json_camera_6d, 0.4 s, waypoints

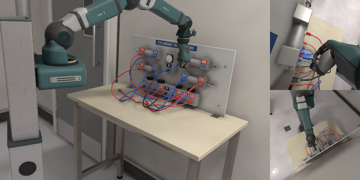R 251 -135 1413, -24 57 78, 26 82 -51, 0, tips 17 35 106, 19 50 107, 7 46 62. Base. Camera 1396, 5 -95 -31
{"arm": {"position": [0.251, -0.135, 1.413], "rotation": [0.933, -0.083, 0.350, 0.264, 0.818, -0.511], "gripper": 0.000, "thumb": [0.017, 0.035, 0.106], "index": [0.019, 0.050, 0.107], "middle": [0.007, 0.046, 0.062]}, "base": [0.000, 0.000, 0.000]}

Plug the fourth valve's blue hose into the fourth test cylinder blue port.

{"arm": {"position": [0.253, -0.136, 1.417], "rotation": [0.935, -0.079, 0.347, 0.259, 0.820, -0.510], "gripper": 0.000, "thumb": [0.020, 0.057, 0.092], "index": [0.025, 0.030, 0.091], "middle": [0.007, 0.046, 0.061]}, "base": [0.001, 0.000, -0.001]}
